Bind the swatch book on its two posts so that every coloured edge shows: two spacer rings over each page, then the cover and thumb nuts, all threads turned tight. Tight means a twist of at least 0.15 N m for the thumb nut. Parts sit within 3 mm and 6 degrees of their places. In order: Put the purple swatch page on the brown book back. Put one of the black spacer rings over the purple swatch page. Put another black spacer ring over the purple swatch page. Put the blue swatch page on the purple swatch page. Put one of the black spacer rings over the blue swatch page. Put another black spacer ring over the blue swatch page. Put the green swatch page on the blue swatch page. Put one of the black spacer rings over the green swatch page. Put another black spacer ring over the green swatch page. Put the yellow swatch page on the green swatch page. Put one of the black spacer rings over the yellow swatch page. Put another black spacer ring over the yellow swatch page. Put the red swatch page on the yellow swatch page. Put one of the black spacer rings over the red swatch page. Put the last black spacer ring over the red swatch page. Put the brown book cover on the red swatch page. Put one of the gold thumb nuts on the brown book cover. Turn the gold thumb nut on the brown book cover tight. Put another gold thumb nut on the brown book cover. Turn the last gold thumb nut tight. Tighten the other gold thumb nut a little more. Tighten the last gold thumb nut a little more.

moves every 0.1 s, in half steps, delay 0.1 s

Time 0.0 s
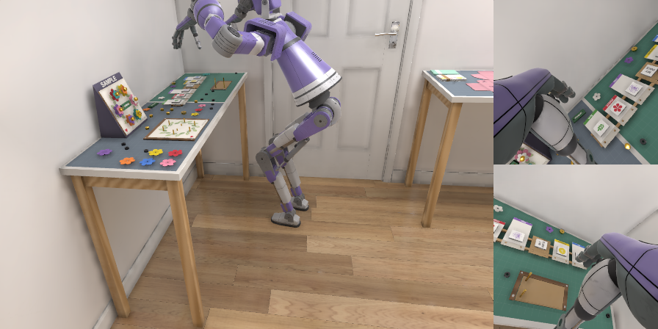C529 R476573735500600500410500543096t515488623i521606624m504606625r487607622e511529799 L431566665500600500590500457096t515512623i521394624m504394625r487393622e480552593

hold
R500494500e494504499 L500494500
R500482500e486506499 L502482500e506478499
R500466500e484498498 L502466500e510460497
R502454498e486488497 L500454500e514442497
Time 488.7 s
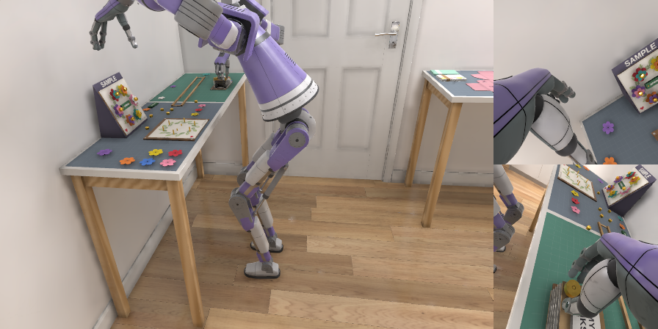C529 R464619727500600500451500413031t514524624i524570626m506570625r490540566e535566712 L397541532500600500598500483096t515512623i521394624m504394625r487393622e471518477

R498500500t500505500i500494500m500495500
Rt500505500i500494500m500495500
Rt500504500i500496500m500495500
Rt500500499m500499500
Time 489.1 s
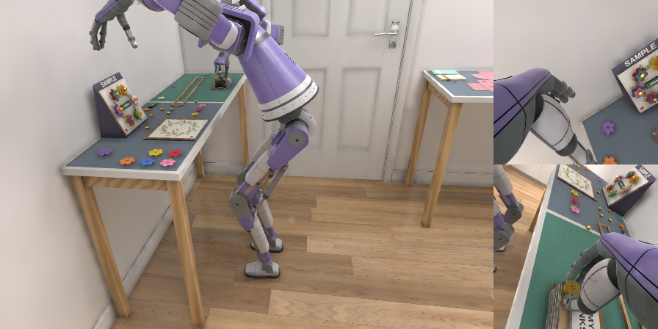C529 R464619727500600500451500413019t515529625i524563626m506564625r490540566e535566712 L397541532500600500598500483096t515512623i521394624m504394625r487393622e471518477

Rt501510497i498494498m500496498r500500499
Rt502522493i498488496m500491496r500500497
Rt503530489i497484494m499487494
R500500502r500500497
Rt503529488i496483494m499486494r500500497
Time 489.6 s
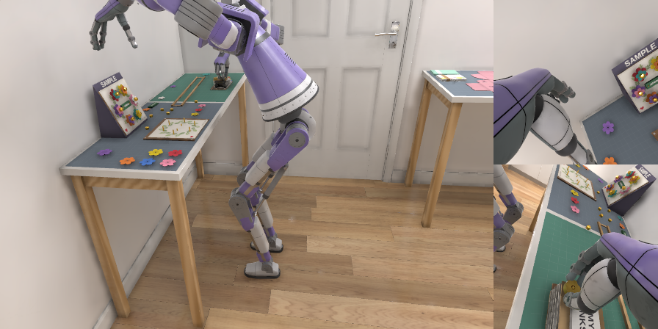C529 R464619727500600500451500413015t516532624i525562626m506562625r490541563e535566712 L397541532500600500598500483096t515512623i521394624m504394625r487393622e471518477

hold
Rt503528488i497482493r500500497
hold
R500500502m501487494r500501497
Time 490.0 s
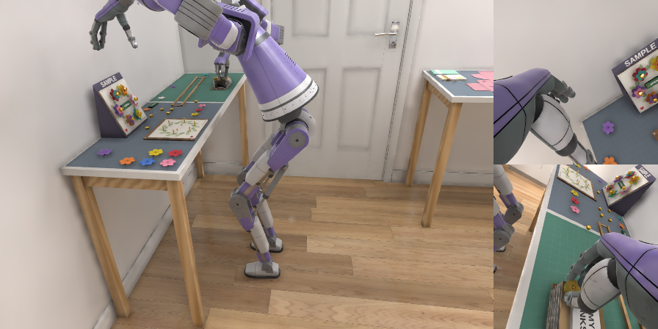C529 R464619727500600500451500413014t515532624i524562626m505561625r490541559e535566712 L397541532500600500598500483096t515512623i521394624m504394625r487393622e471518477

hold
hold
Rt502525490i496484494m500489495r500501499
Rt501519493i496487495m500492496r500501499
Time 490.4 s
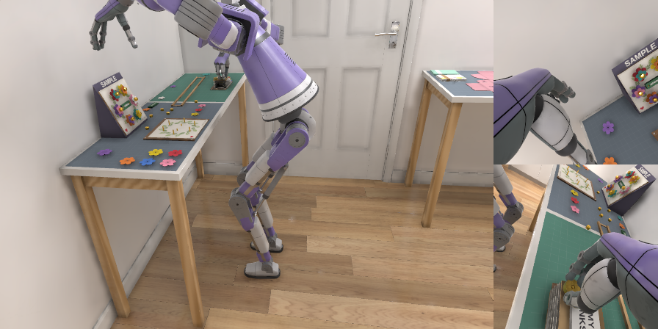C529 R464619727500600500451500413014t516532624i525561626m506561625r490542557e535566712 L397541532500600500598500483096t515512623i521394624m504394625r487393622e471518477

hold
R500502500r500501499
Rt501523492i497485495m500490496
hold
R500502502t502526490i497483494m499489495
R500502502500506500500t501523492i497485495m499490496
R500502500500518500500t502525490i496483494m500488495
R500502500500530500500t502528488i496482493m500487494
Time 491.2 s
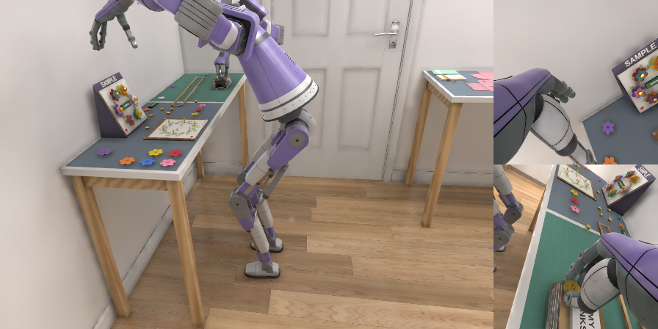C529 R464619727500600500450500414014t515532624i525562626m505561625r490543555e535566712 L397541532500600500598500483096t515512623i521394624m504394625r487393622e471518477

R500502502500536500500
R500502502500536500500
R500502502500536500500t506527489
R498502502502536500500
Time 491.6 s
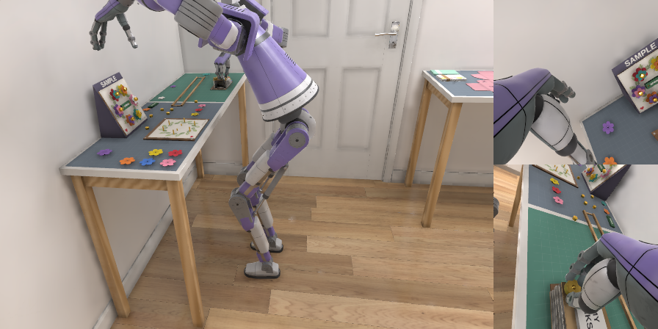C529 R464619727500600500433500425013t512533624i525561626m506562625r490543555e540569708 L397541532500600500598500483096t515512623i521394624m504394625r487393622e471518477

R498502502502536500500
R498500502500534500500t510527489m499485494
R498500504500524500500
R498502504500516500500
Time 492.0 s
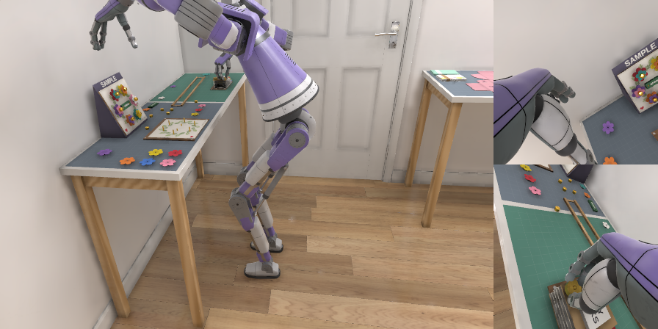C529 R464619726500600500416500446013t510533624i525560625m506563625r490543555e545571704 L397541532500600500598500483096t515512623i521394624m504394625r487393622e471518477

R498502502502514502500t512528488m500485493
R500502502500514502500
R500502504500514500500
R498502502500512500500
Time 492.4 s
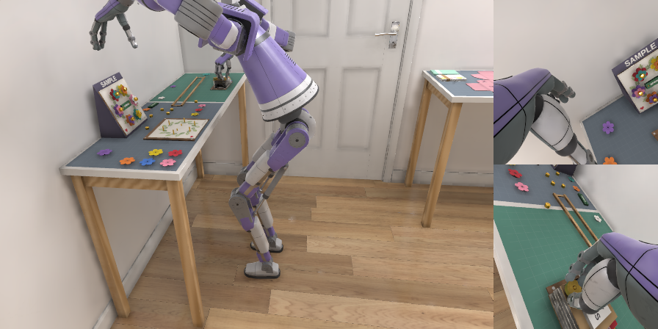C529 R464619726499600500411499455013t510533624i526560625m506562625r490543555e547572701 L397541532500600500598500483096t515512623i521394624m504394625r487393622e471518477

R498500502500512500500t513528488i495483493
R500500502500498500500
hold
hold
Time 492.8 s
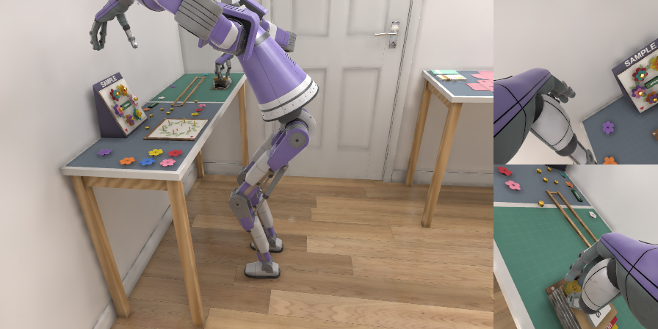C529 R464619726500600500408500461013t511533624i525560625m506562625r490543555e547572701 L397541532500600500598500483096t515512623i521394624m504394625r487393622e471518477

hold
Rt513529488
Rt509519493i497488496m500491496
Rt502505499i499497499m500498499
Rt500499500i500501500m500501500
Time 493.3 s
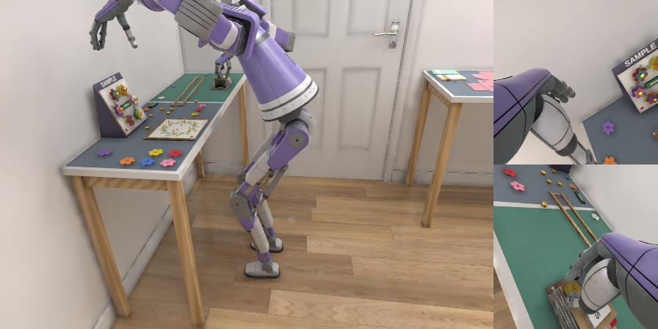C529 R464619727499600500409500457014t512532624i525560626m506562625r490543555e547572701 L397541532500600500598500483096t515512623i521394624m504394625r487393622e471518477

Rt500499500i500501500m500501500
Rt501498500i499502500m500501500
Rt501498500i499502500m500502500
Rt502493500i499507499m500507500r500499502
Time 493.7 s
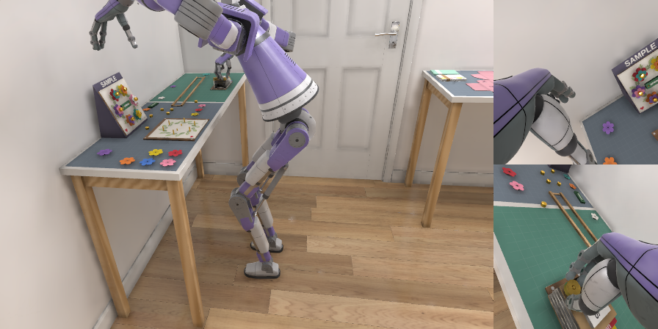C529 R464619727499600500409500458019t511530624i526564626m506564625r490543555e547572701 L397541532500600500598500483096t515512623i521394624m504394625r487393622e471518477

Rt502494500i499508499r500499505
Rt502496500i499506499m500503500r500499506
Rt502499500i499501500r500499505
Rr500499505
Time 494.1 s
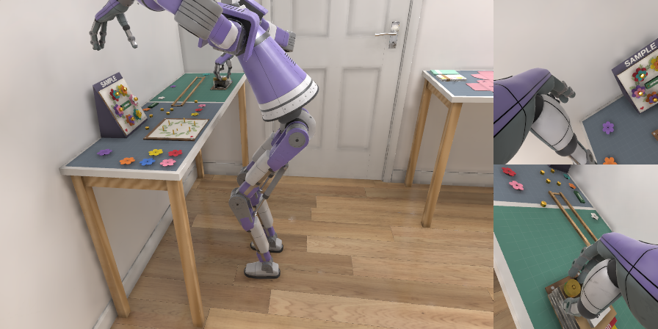C529 R464619727499600500409500458031t514524624i524571625m506570625r490542561e547572701 L397541532500600500598500483096t515512623i521394624m504394625r487393622e471518477

Rr500498504
Rm501500500r500499503
hold
R498494500
R494480499
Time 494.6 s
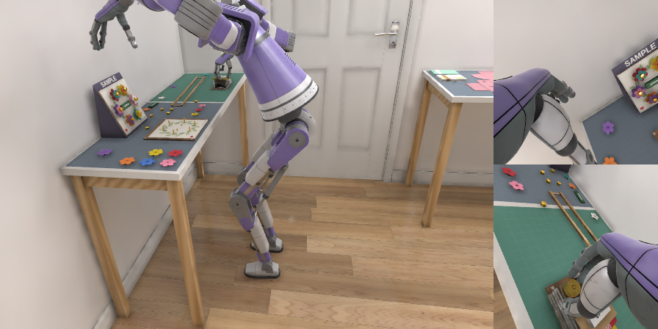C529 R464619727499600500409500458031t515524624i524570625m506570625r490540566e547572701 L397541532500600500598500483096t515512623i521394624m504394625r487393622e471518477

R484472502
R465478506
R451492509
R447500511
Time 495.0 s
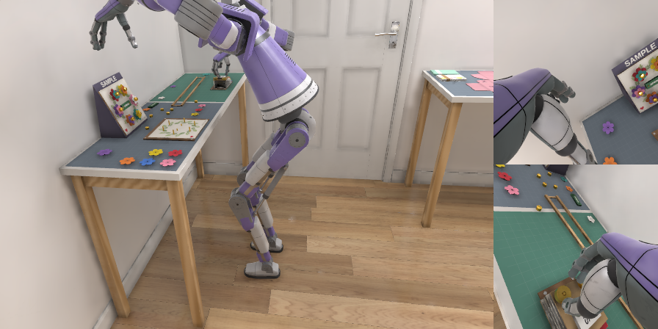C529 R461615727500600500409500458031t515524624i524570625m507570625r490540566e545571704 L397541532500600500598500483096t515512623i521394624m504394625r487393622e471518477

R457502508
R475500506
hold
hold
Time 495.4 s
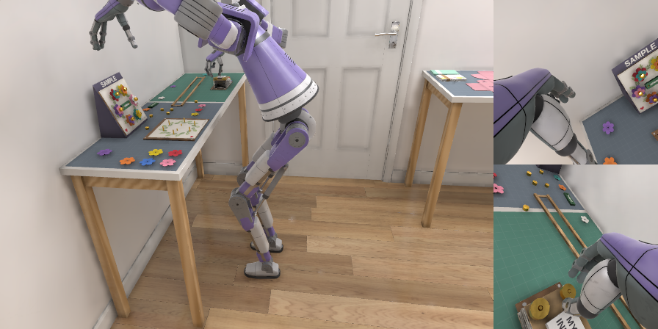C529 R452615729500600500409500458031t515524624i524570625m507570625r490540566e538569709 L397541532500600500598500483096t515512623i521394624m504394625r487393622e471518477

R500500500500500500500
R500500502500502500500
R500500502500512500500
R500502502500522500500
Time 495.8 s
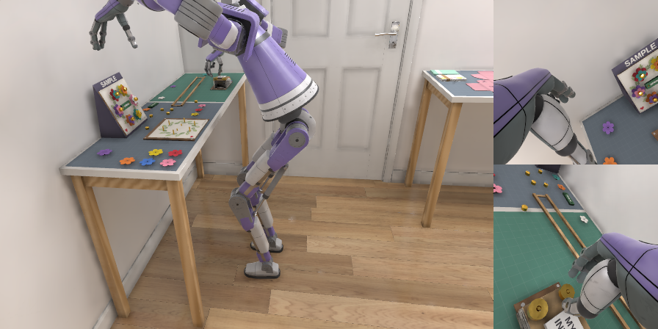C529 R452615729500600500409500459031t515524624i524570625m507570625r490540566e538569709 L397541532500600500598500483096t515512623i521394624m504394625r487393622e471518477

R500514500
R500524498500506500500
R500522500e502498500
R500512500
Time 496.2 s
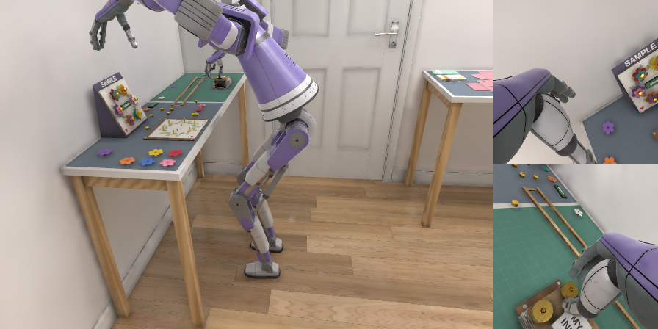C529 R452618729500600500405500468031t515524624i524570625m507570625r490540566e540570707 L397541532500600500598500483096t515512623i521394624m504394625r487393622e471518477

R500506500
hold
hold
hold
Rt500504500i500496500m500495500
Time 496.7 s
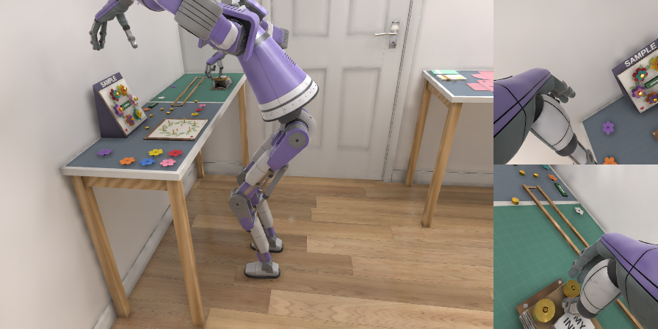C529 R452619729500600500405500468030t515524624i524570625m507570625r490540566e540570708 L397541532500600500598500483096t515512623i521394624m504394625r487393622e471518477

R502498500
Ri500496500m500495500
Rt500503500i500496500m500495500
Rt500503500i500496500m500495500
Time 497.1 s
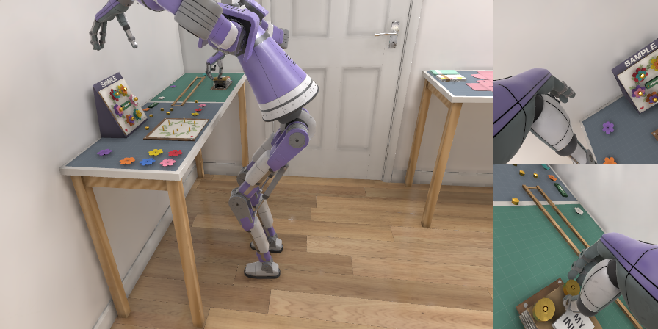C529 R452619729500600500405500468022t515528624i524566625m507564625r490540566e540570707 L397541532500600500598500483096t515512623i521394624m504394625r487393622e471518477

Rt500503500i500495500m500499500
Ri499498500m499497499
Rt501513496i499495498m499493497r500500498
Rt502520493i498491496m499489495r500500497
R500502502
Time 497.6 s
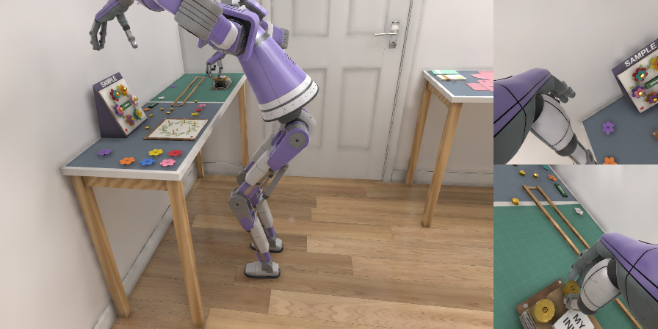C529 R452619729500600500405500468017t515530624i524563625m506561625r490540565e540570707 L397541532500600500598500483096t515512623i521394624m504394625r487393622e471518477

Rt502519494i498489497m500490496r500500497
Rr500500497
R500500502
Rr500500497
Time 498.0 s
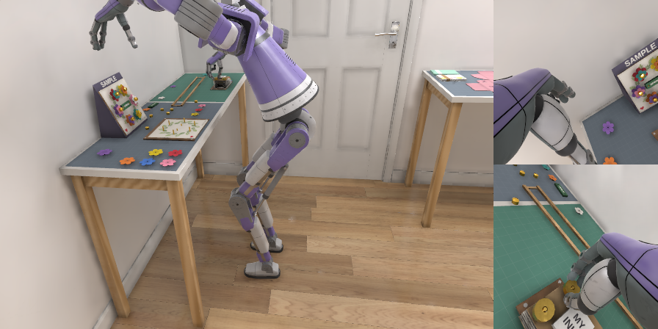C529 R452619729500600500405500468016t515531624i523563625m506561625r490540561e540570708 L397541532500600500598500483096t515512623i521394624m504394625r487393622e471518477

hold
Rt502522492i499488496m499489495r500501497
Rt502525491i498486496m499488495
Rt502527489i498485495m499487494
Rr500501499
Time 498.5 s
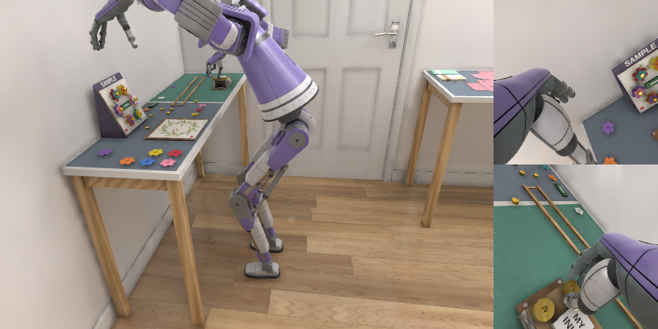C529 R452619729500600500405500468015t515531624i524563625m506560625r490541557e540570708 L397541532500600500598500483096t515512623i521394624m504394625r487393622e471518477

R500502500
Ri497485494r500501499
R500502502
R500502502500508498500
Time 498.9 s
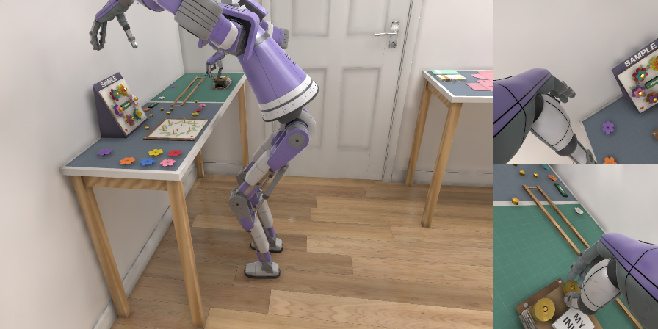C529 R452619729500600500405500468014t515532624i524563625m505560625r490542556e540570707 L397541532500600500598500483096t515512623i521394624m504394625r487393622e471518477

R500502502500522498500
R500502500500534500500
R500502500500538500500
R500502502500538500500
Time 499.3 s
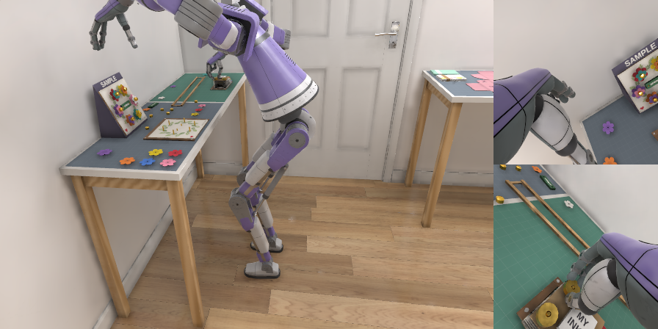C529 R452619729500600500401500485014t513532623i524562625m505560625r490542556e542570706 L397541532500600500598500483096t515512623i521394624m504394625r487393622e471518477

R500502502500538500500
R500502502500536500500t506526489r500501500
R500502502500538500500
R500502500500538500500
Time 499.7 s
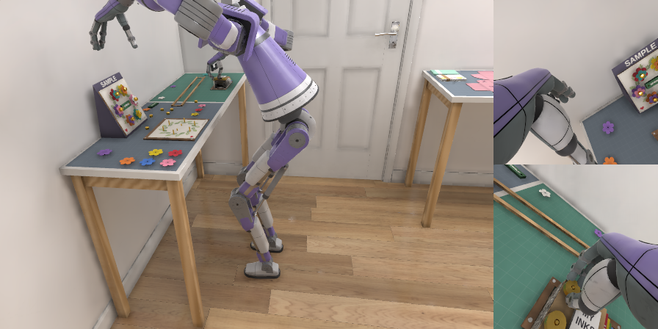C529 R452619729500600500401500511014t513532623i524562625m506560625r490543556e545571703 L397541532500600500598500483096t515512623i521394624m504394625r487393622e471518477

R500502500500538500500
R500502502500532500500
R500500502500522500500
R500500502500516500500t507527489
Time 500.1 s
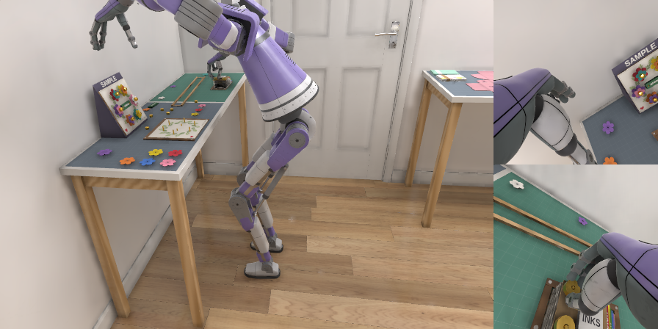C529 R452619729500600500407500536014t513532623i524562625m506560625r490543556e546574701 L397541532500600500598500483096t515512623i521394624m504394625r487393622e471518477

R500502502500512500500
R500502500500512500500
R500502500500512500500
R500502502500512500500
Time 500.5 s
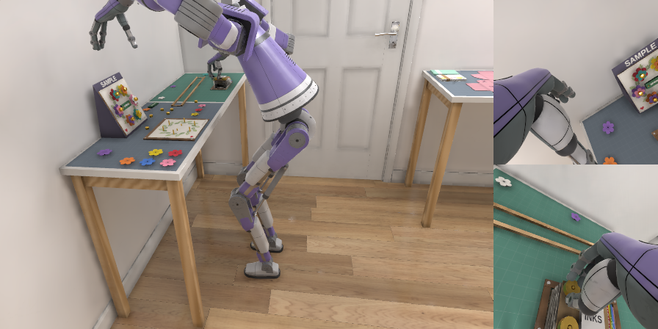C529 R452619729500600500410500544014t513532623i524562625m506560625r490543556e546575700 L397541532500600500598500483096t515512623i521394624m504394625r487393622e471518477

R500502502500514498500
R500500502500514498500t508527489
R500500502500512500500
R500502500500512500500
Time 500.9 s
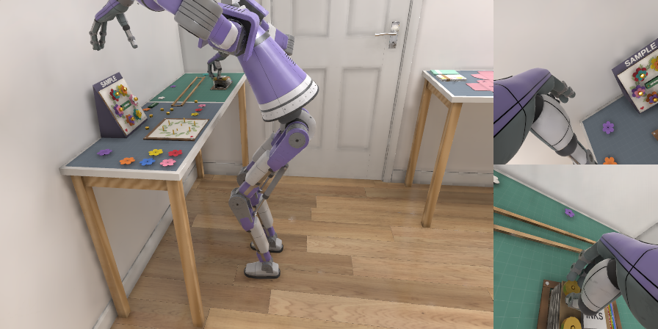C529 R452619729500600500414500551014t513531623i524562625m506560625r490543556e546577700 L397541532500600500598500483096t515512623i521394624m504394625r487393622e471518477

R500502500500512500500
R500502502500518500500
R500502500500528500500
R500502500500536500500
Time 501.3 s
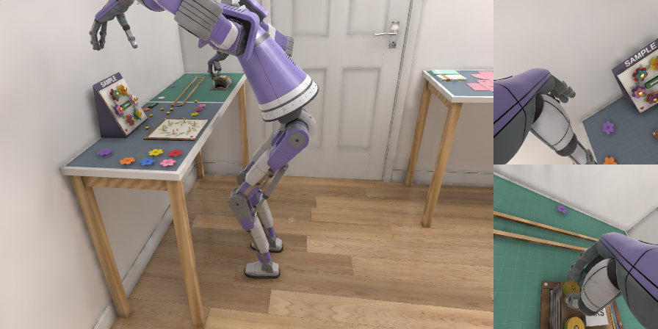C529 R452619729500600500421500561014t514531623i524562625m506560625r490543556e545578699 L397541532500600500598500483096t515512623i521394624m504394625r487393622e471518477

R500502502498538500500
R500502502500530500500t509528489i497485495
R500502502500516500500
hold
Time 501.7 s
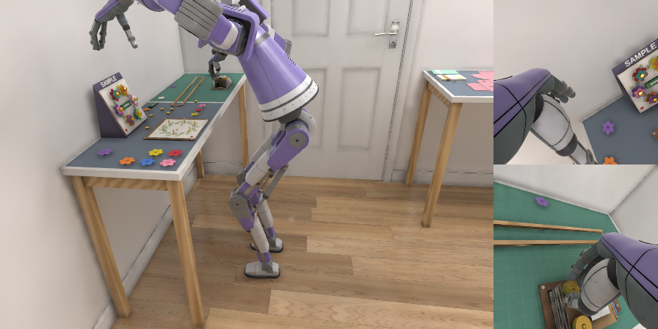C529 R452619729499600500437500578014t515531624i524562625m506559625r490543556e542582699 L397541532500600500598500483096t515512623i521394624m504394625r487393622e471518477

hold
Rt505522493i498488496m500492497
Rt502508498i499496499m500497499
R498500500t500499500i500501500m500501500
Rm500501500
Rt500499500i500502500m500502500
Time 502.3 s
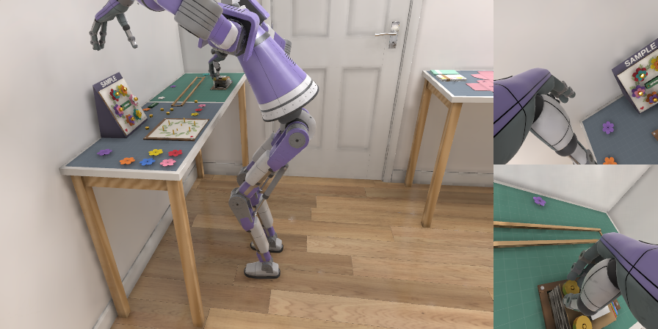C529 R452619730500600500438500578018t515529624i523563625m506560625r490543556e542582699 L397541532500600500598500483096t515512623i521394624m504394625r487393622e471518477

Rt500499500i500502500m500502500
Rt500495500i500506500m500508500r500499502
Rt500494500i500505500m500508500r500498505
Rt500496500r500499505
Rt500499500r500499505
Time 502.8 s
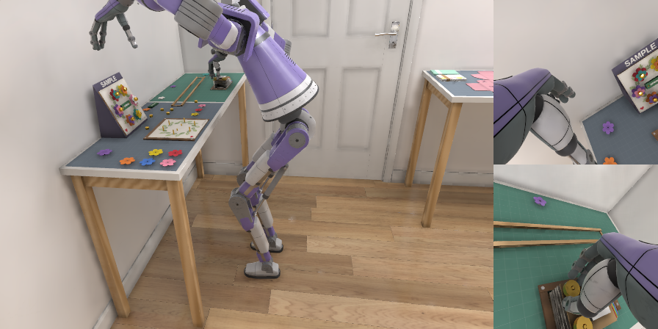C529 R452619729500600500438500578026t515526624i523567625m506566625r490543557e542582699 L397541532500600500598500483096t515512623i521394624m504394625r487393622e471518477

Rm501501500r500499505
hold
Rr500499503
R500500498
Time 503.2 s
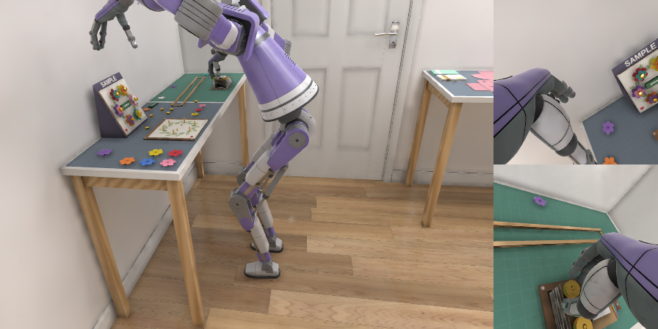C529 R452619729500600500438500578031t515523624i523570625m506570625r490541564e542582699 L397541532500600500598500483096t515512623i521394624m504394625r487393622e471518477

R498500498500492500500
R498500498500454498500
R500502498500414498500
R504500500500400500500
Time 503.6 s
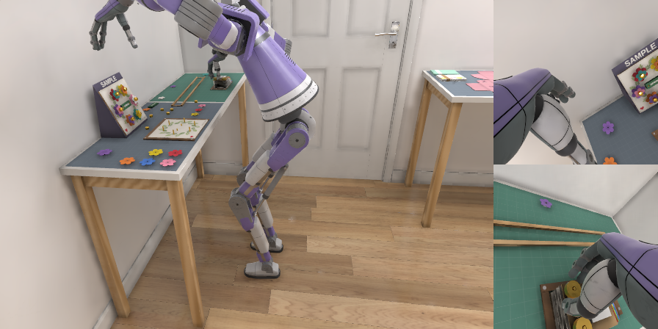C529 R451619729500600500428500569031t515523624i523570625m507570625r490540566e543580699 L397541532500600500598500483096t515512623i521394624m504394625r487393622e471518477

R502498504500398502500e509434529
R500498504500402502500
R498500502500402502500
R498500502500420502500
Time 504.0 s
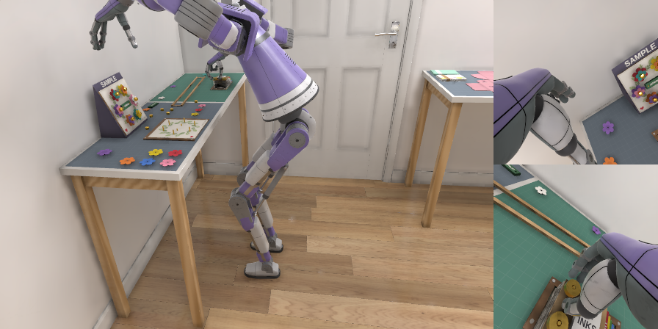C529 R452619729501600500400501504031t515523624i523570625m507570625r490540566e545568705 L397541532500600500598500483096t515512623i521394624m504394625r487393622e471518477

R498498500500456502500
hold
hold
hold
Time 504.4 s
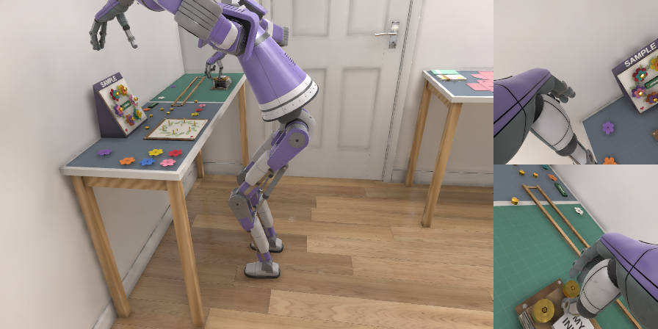C529 R451619729500600500405500468031t515524624i523570625m507570625r490540566e540567709 L397541532500600500598500483096t515512623i521394624m504394625r487393622e471518477

Rt500504500i500495500m500495500
hold
Rt500504500i500495500m500495500
Rt500504500i500495500m500495500
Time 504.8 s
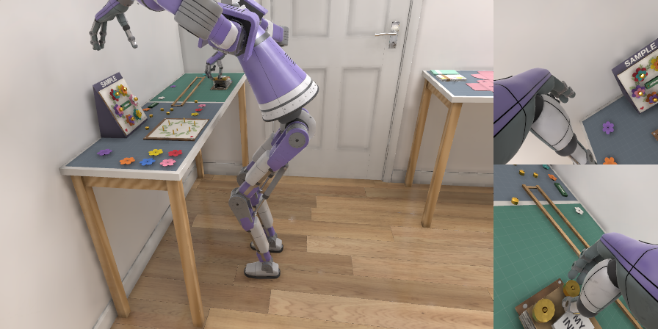C529 R451619729500600500405500468025t515526624i523566625m507567625r490540566e540567709 L397541532500600500598500483096t515512623i521394624m504394625r487393622e471518477

Ri500495500m500495500
Rt500499500i500495500m500495500
R502500500t500505499i500497499m500498499
Rt501517495i499493497m499494497r500500498
